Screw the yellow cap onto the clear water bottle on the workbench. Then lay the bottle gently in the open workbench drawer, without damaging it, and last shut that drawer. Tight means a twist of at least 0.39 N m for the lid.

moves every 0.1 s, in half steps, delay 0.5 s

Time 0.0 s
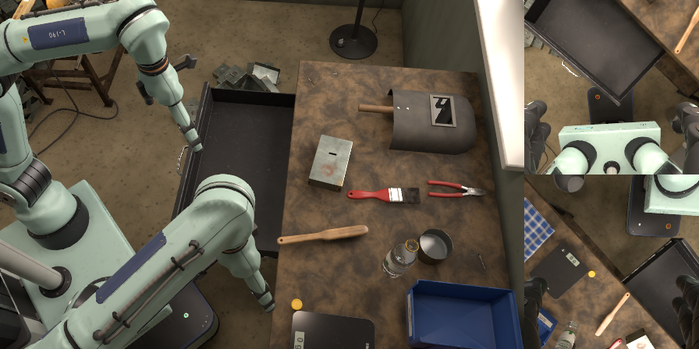C562 R473702302500600500440500580152t500408677i515590678m485590678e407657248 L436693386500600500561500421153t500592677i515409678m485409678e352653391

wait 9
R503504500502502501500
R516522492508516503500t500504500i500497500m500497500
R533546482515536506500t500507500i500493500m500493500
R550574471526556511500t500510500i500490500m500490500
R561596470533570516500t500510500i500490500m500490500
R563606473535578523500t500509500i500490500m500490500
R560606481534580524500t500507500i500489500m500489500
R554604487531578525500t500506499i500490499m500490499
R548600487529576528500t500506499i500490499m500490499
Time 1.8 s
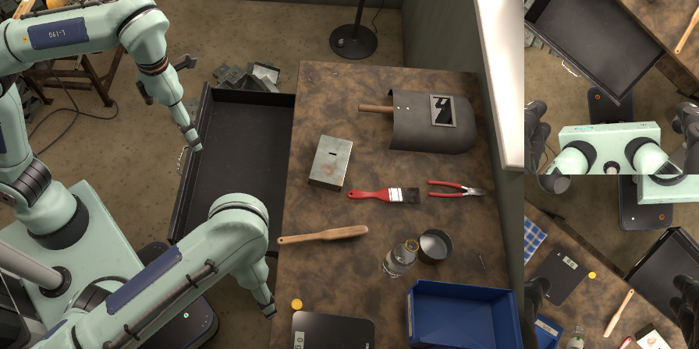C562 R479711299496599511460489591145t500415677i515583679m485583679e407657247 L436693386500600500561500421153t500592677i515409678m485409678e352653391

R544598490526574528500t500506500i500490500m500490500
R541598490522572531500t500507500i500489500m500489500
R538600488520570534500t500508500i500488500m500488500
R535604485517572534500t500509500i500488500m500488500
R533606484516570536500t500509500i500488499m500488499e591530569
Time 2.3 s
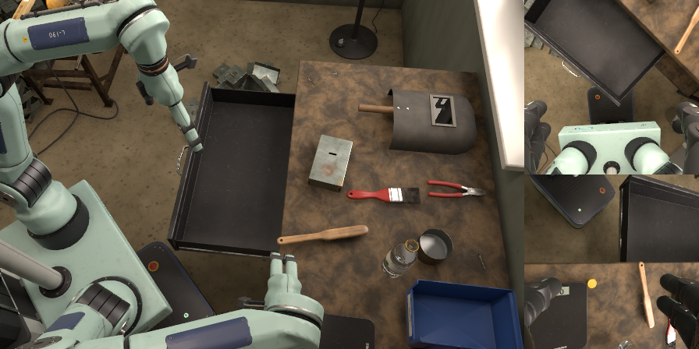C562 R494738296492590543531462587117t500428677i515567678m485567678e414655255 L436693386500600500561500421153t500592677i515409678m485409678e352653391

R524592483512562531500t500509500i500488493m500488493e582536553
R518574486509550526500t500509500i500488488m500488488
R507542493504528515500t500509500i500489485m500489485
R501516498t500509497i500491488m500491488
R500502500500502500500t500510492i500497494m500497494
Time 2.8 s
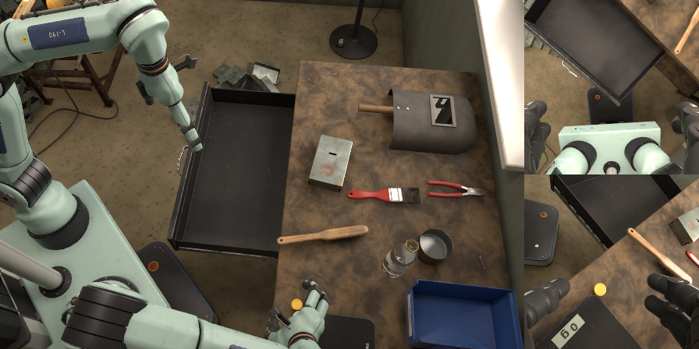C562 R503763293498579561585469542088t500439677i515550678m485550678e435659274 L436693386500600500561500421153t500592677i515409678m485409678e352653391

Rt500511488i500497498m500497498
Rt500510485i500498500m500498500
Rt500510489
Rt500506499i500496499m500496499
Rt500496504i500499499m500499499
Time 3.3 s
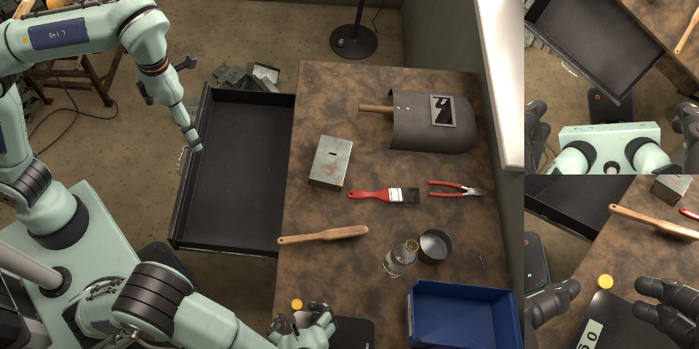C562 R506774291502577564596480520057t500454674i515533661m485533661e444664279 L436693386500600500561500421153t500592677i515409678m485409678e352653391

Rt500498499
R499500502t500502496i500501500m500501500
R498514516t500502497i500499500m500499500
R497534535t500507497i500494498m500494498
R497556552t500500499i500500501m500500501
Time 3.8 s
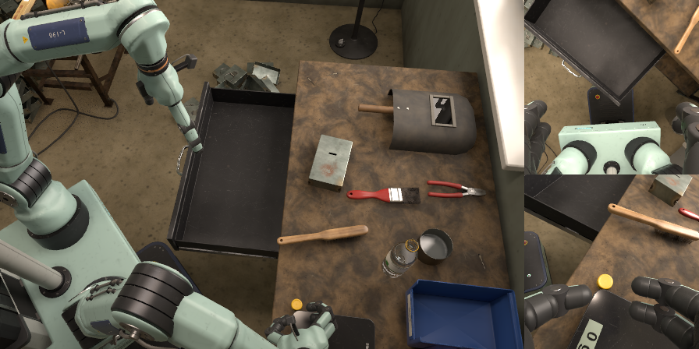C562 R506774291503577564596480520042t500466662i515530660m485530660e444664279 L436693386500600500561500421153t500592677i515409678m485409678e352653391

R497568559t500501500i500502501m500502501
R496566547
R497556525e532524528
R499542509
R499532502
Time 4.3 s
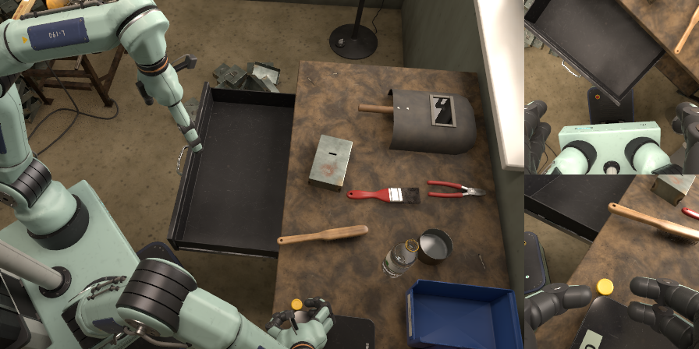C562 R506780298502577564596480520036t500469658i515527659m485527659e447665282 L436693386500600500561500421153t500592677i515409678m485409678e352653391

R498522499
R500516500
R500514500
hold
hold
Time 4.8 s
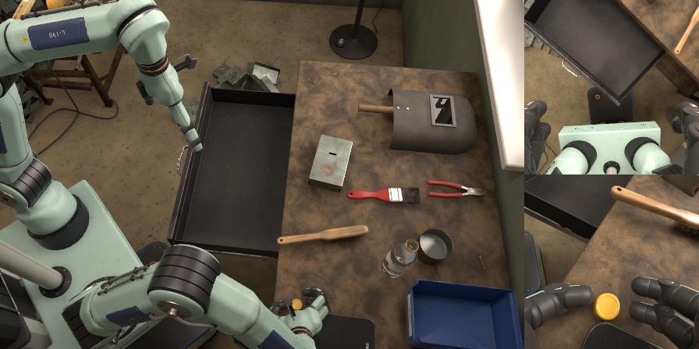C562 R505794305502577564596480520040t500468659i515530660m485530660e455672288 L436693386500600500561500421153t500592677i515409678m485409678e352653391

Rt500498502
hold
R503510500t500498503
R503506500t500497503
R503502500t500501502i500497500m500497500
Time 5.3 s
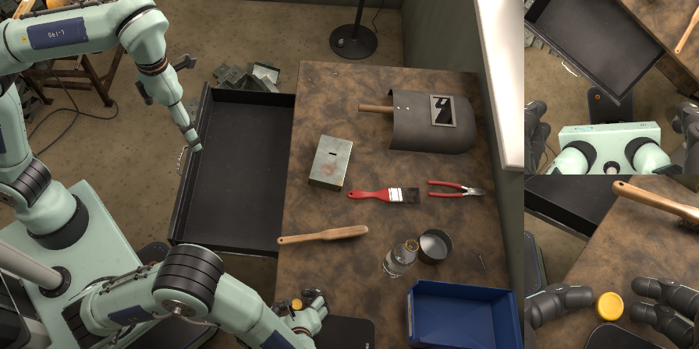C562 R505794305502577564596481520039t500469657i515531660m485531660e456672289 L436693386500600500561500421153t500592677i515409678m485409678e352652391

Rt500506501i500494500m500494500
Rt500510501i500490500m500491500
Rt500499500i500499500m500499500
Rt500501499i500498499m500498499
Rt500503497i500498498m500496498
Rt500505498i500495498m500495498
R498502499
Rt500504499i500497499m500495499
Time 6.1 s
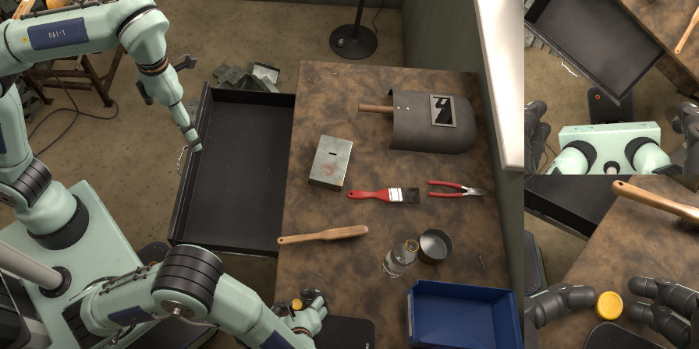C562 R505794304502577564596481520027t500475659i515524660m485525660e455672288 L436693386500600500561500421153t500592677i515409678m485409678e352653391

hold
Ri500498500m500494499
hold
Rt500504499m500493499
Ri500499500
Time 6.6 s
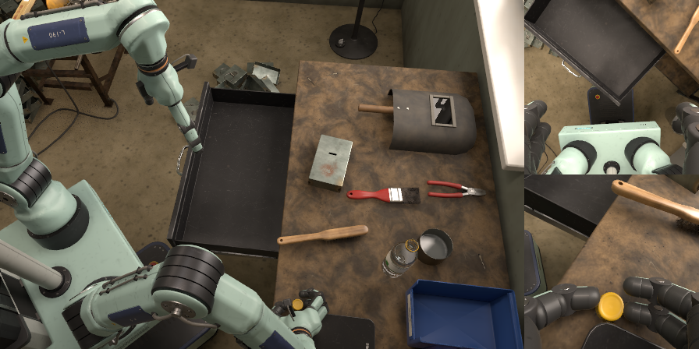C562 R505794305503577564596480520024t500476657i515520658m485524659e455672288 L436693386500600500561500421153t500592677i515409678m485409678e352653391

R500500500i500499500
R500494500t500505499
R500480500
R500454500t500503499
R503432502500506500500t500501499i500502501m500495498e453462491
R515418506500518500500e438454490
R529412511500528500500t500502499i500501501e429452486
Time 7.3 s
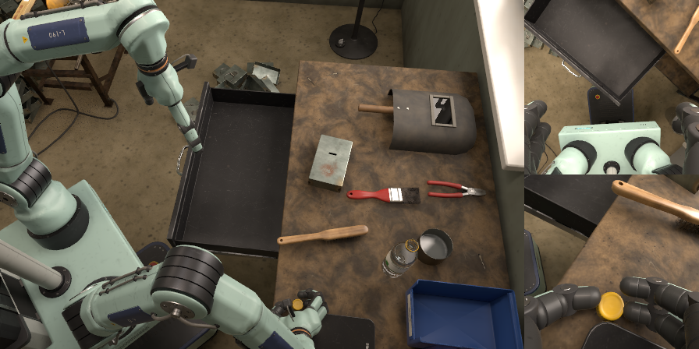C562 R505794304503577564596480520021t500477658i515518658m485524660e455672288 L436693386500600500561500421153t500592677i515409678m485409678e352653391

R542416513500536500500t500503499m500494498e433458487
R548426515500540500500t500504499i500499500e442466488
R553434518500542500500t500505498i500498499e448472490
R559436520501544498500m500493498e456478500
R564436521501544498500t500505497i500498499m500493497
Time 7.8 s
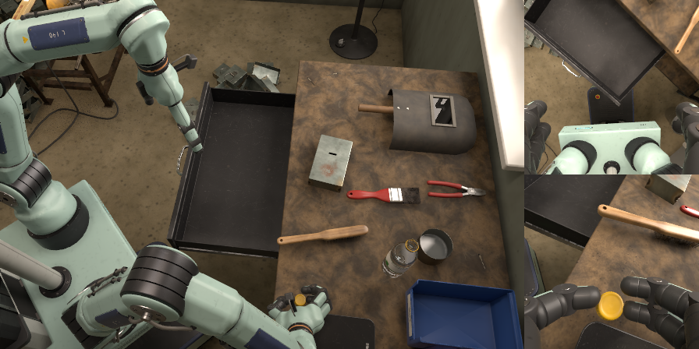C562 R509777305510577563597480509023t500476658i515519659m485524660e442662285 L436693386500600500561500421153t500592677i515409678m485409678e352653391

R570434523500546500500t500505498m500492497
R578430528500552500500t500506498
R582430529500554497500i500499500
R582436529500552497500e494514623
R582444529500550497500
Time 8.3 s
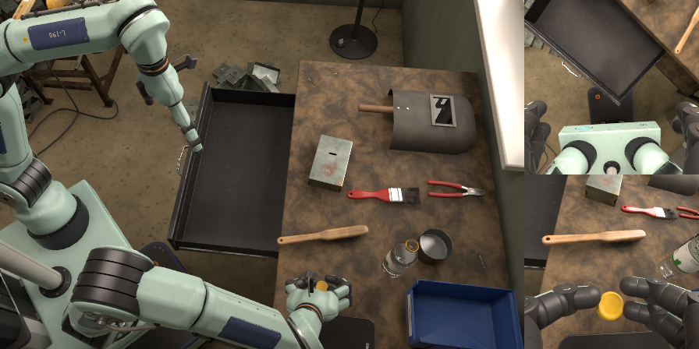C562 R524759310533577555594480472021t500477658i515517658m485524660e429655285 L436693386500600500561500421153t500592677i515409678m485409678e352652391

R585456529498548499500
R584464527498546499500
R585476526501546498500
R587488530501546498500
R590500529500544497500
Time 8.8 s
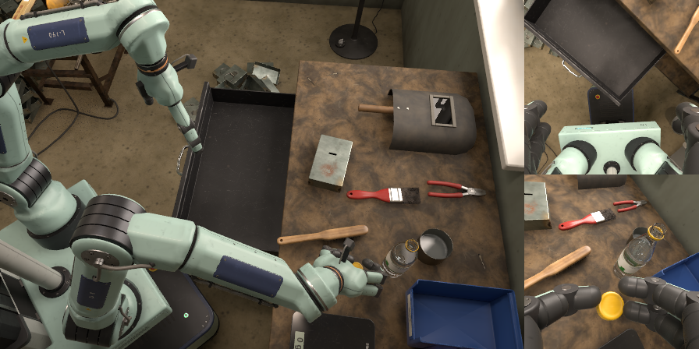C562 R545742316554577535572480434020t500477658i515516658m485524660e427657311 L436693386500600500561500421153t500592677i515409678m485409678e352653391

R585508528500540497500
R576512524500538497500
R554512517500528497500
R535508510500518497500e527536510
R517502504t500504498
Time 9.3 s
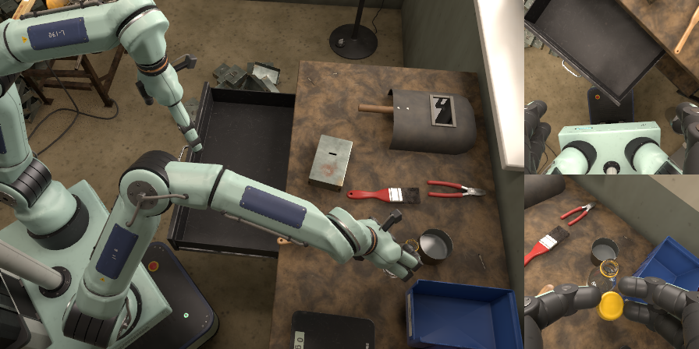C562 R568736323563577510540480410020t500477658i515516658m485524660e439676339 L436693386500600500561500421153t500592677i515409678m485409678e352653391

R506498502501502498500t500503499i500502501m500493498
R500500500t500502499m500494498
hold
hold
R488504499
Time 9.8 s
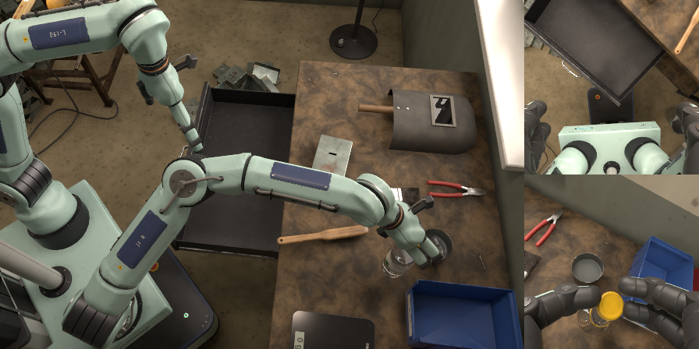C562 R581738326564577496519479404020t500477658i515516658m485524660e449691345 L436693386500600500561500421153t500592677i515409678m485409678e352653391

R477510501e477480505
R480510501e478478499
R490508500e492486494
R500510500e500496497
R502508501e501500498
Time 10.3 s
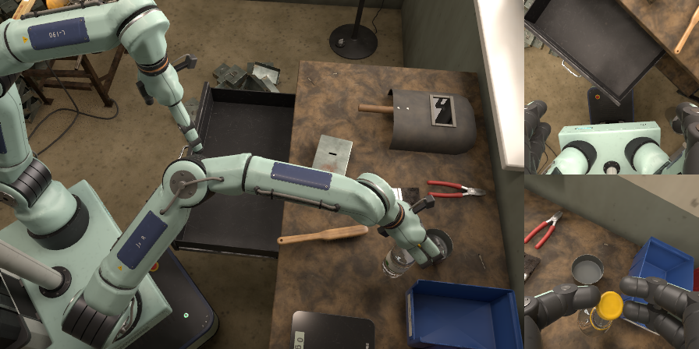C562 R580739326564577496519479404022t500477659i515518659m485523661e449691346 L436693386500600500561500421153t500592677i515409678m485409678e352653391

R500508500
R498506499
R500508500
R500508500
R500506500
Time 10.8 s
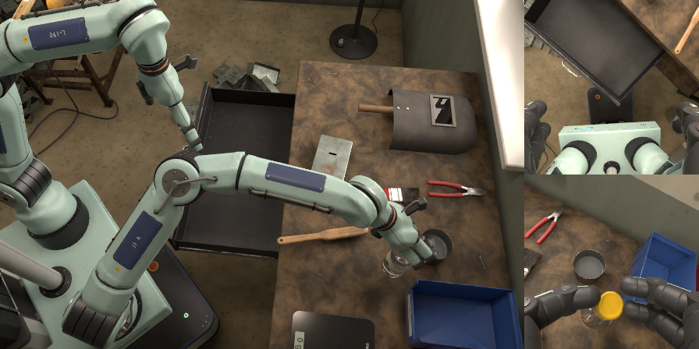C562 R578741327564577496519479404022t500477659i515518659m485523661e446688345 L436693386500600500561500421153t500592677i515409678m485409678e352652391

hold
hold
Rt500503499
Rt500499504i500508508m500499503
Rt500477517i500530519m500524517
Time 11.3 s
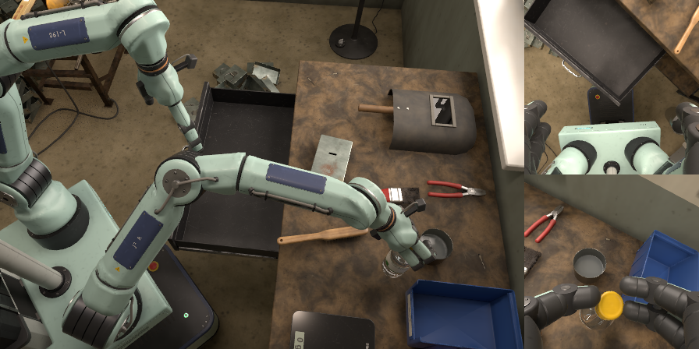C562 R578743327564577496519479404022t500477659i515518659m485523661e446688346 L436693386500600500561500421153t500592677i515409678m485409678e352653391

Rt500450521i500556520m500551520
Rt500440513i500562510m500562512
Rt500457502
Ri500521497
Rt500490497i500507498m500507498
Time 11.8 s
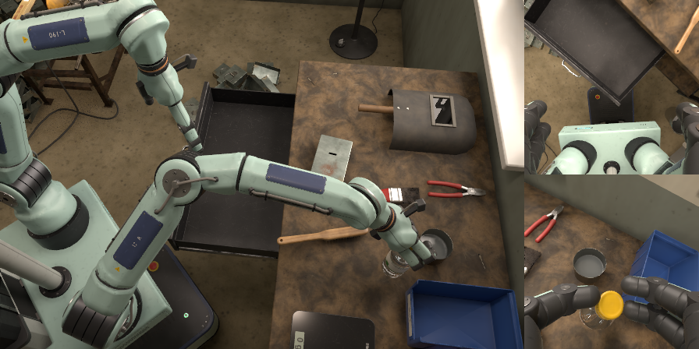C562 R578743327564577496519479404033t500472665i515527668m485527666e446688346 L436693386500600500561500421153t500592677i515409678m485409678e352653391

Rt500495499
Rt500498500
R497504500502502497500t500507500i500497500m500498500
R497518500503508490500t500511500i500493500m500494500e481490509
R494532501504512481500t500510499i500491500m500491500e471484514
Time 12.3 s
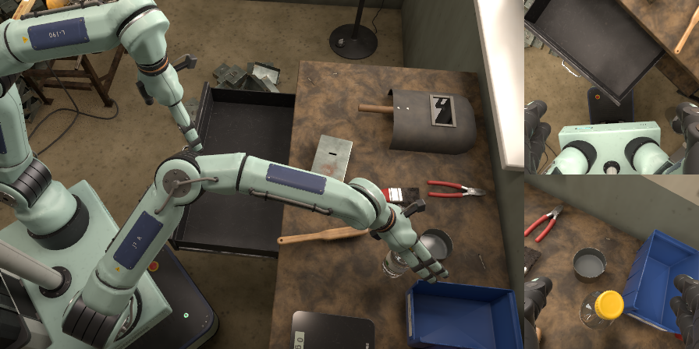C562 R578743327564577496519479404152t500412677i515589678m485589679e446688346 L436693386500600500561500421153t500592677i515409678m485409678e352653391

R493540503506514475500t500509499i500490500m500490499e467486516
R490546503505516472500t500507500i500490500m500490500e468492517
R492542501505516476500t500506500i500489500m500490500e476494513
R493532500504512481500t500505500i500489500m500489500e488492504
R494526498504510483500t500505500i500489500m500489500e497482483
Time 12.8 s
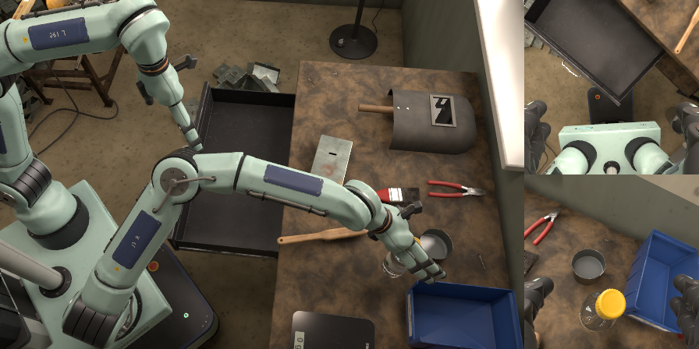C562 R578746327569572495513480403142t500419677i515583678m485584679e443686347 L436693386500600500561500421153t500592677i515409678m485409678e352652391

R494526498503508485500t500506500i500489500m500489500e505470462
R495528497502508487500t500507500i500489500m500489500e518460437
R495528497502510487500t500507500i500488500m500489500e528460422
R495528504505512479500t500508500i500489500m500489500
R494530505505514476500t500508500i500495500m500495500
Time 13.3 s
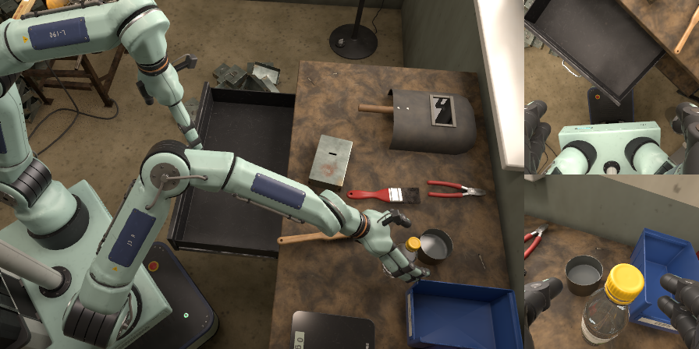C562 R576756327582556488497484401114t500429677i515565678m485566678e438683348 L436693386500600500561500421153t500592677i515409678m485409678e352653391

R494536505505514476500t500509500i500496500m500495500
R494548505506516470500t500509500m500496500
R493556503507518466500t500498500m500498500
R492554501506518467500t500507499i500491499m500491499e527570551
R493542500504514473500t500502500i500498500m500498500e522562542
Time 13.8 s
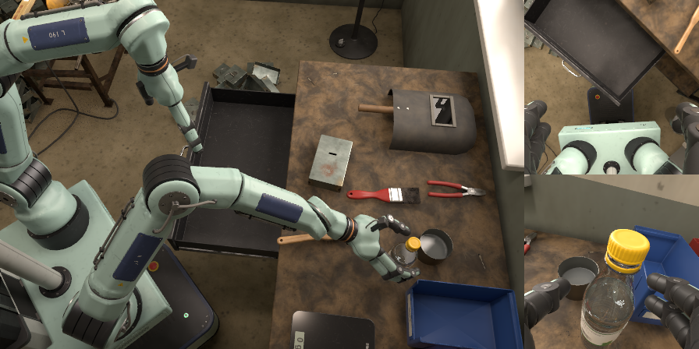C562 R575763326587545482486488402090t500439677i515551678m485552678e444677334 L436693386500600500561500421153t500592677i515409678m485409678e352653391

R496524499503508485500t500506500i500496500m500495500
Rt500506500i500495500m500495500
Rt500509500i500491500m500491500
Rt500511500i500489500m500489500
Rt500512500i500489500m500489500
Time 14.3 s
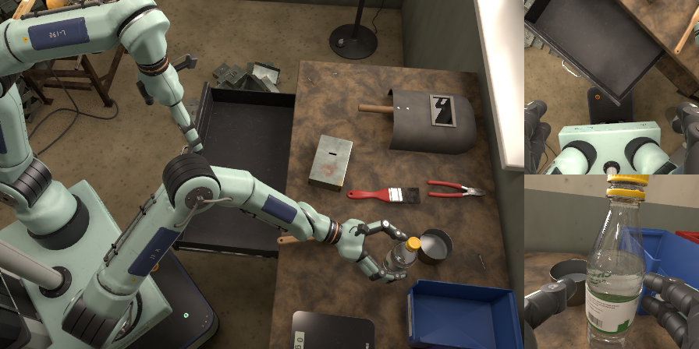C562 R573775327593522470469499405075t500448677i515545678m485546678e451691344 L436693386500600500561500421153t500592677i515409678m485409678e352653391

Rt500503500i500498500m500498500
Rt500513497i500491498m500490498
Rt500524493i500483495m500482495
Rt500528491i500479494m500478494
Rt500529492i500477494m500476494
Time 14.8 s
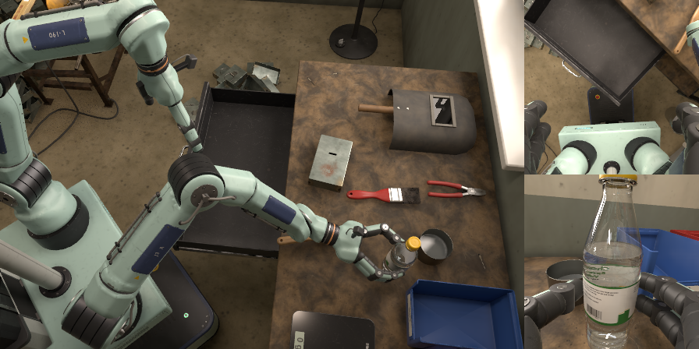C562 R573776326593521469469500405059t500457677i515538678m485539679e451693345 L436693386500600500561500421153t500592677i515409678m485409678e352653391

hold
Rt500527492
hold
hold
R499472502 L507504510500494500500t500497500i500503500m500503500
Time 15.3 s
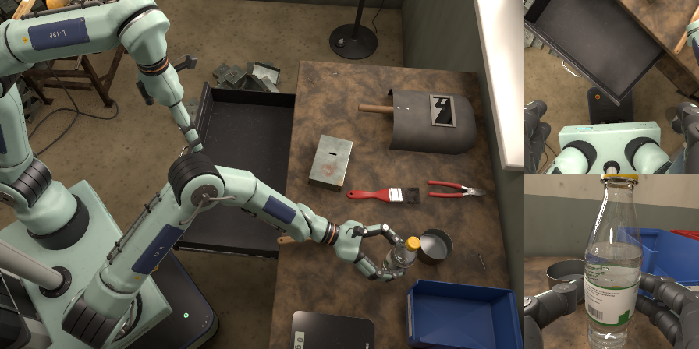C562 R573776327593521469469500405055t500460676i515536678m485538678e451693345 L436693386500600500561500421153t500592677i515409678m485409678e352653391

R497446505 L516508519500486500500t500493500i500507500m500507500
R481422521501498498500 L526512528500478500500t500490500i500510500m500510500
R459424540500494500500 L532512535500474500500t500490500i500510500m500510500
R437446561498484499500 L535516540500472500500t500491500i500510500m500510500
R424476573498476499500 L535516540500470500500t500492500i500510500m500510500
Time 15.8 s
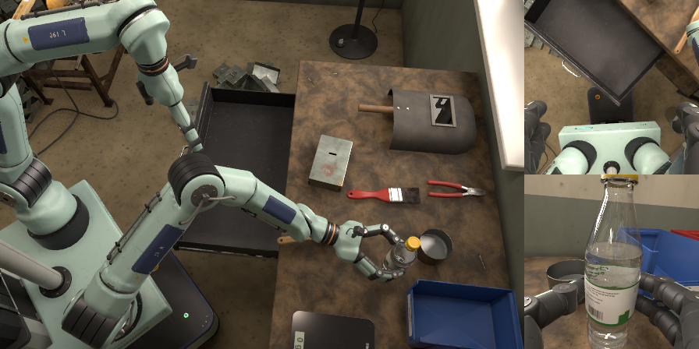C562 R573774327593522470469500405054t500460676i515536678m485537678e450692345 L437694387500600500562500421153t500591677i515410678m485410678e352653391

R417494579501470498500 L537516538501470498500t500494500i500511500m500511500
R419498580501468498500 L537514538501472498500t500494500i500511500m500511500
R418498581500468500500 L535516537501472498500t500494500i500511500m500511500
R418498581500470500500 L537516538500470500500t500493500i500511500m500511500
R418498581500470500500 L537516538500470500500t500492500i500511500m500511500
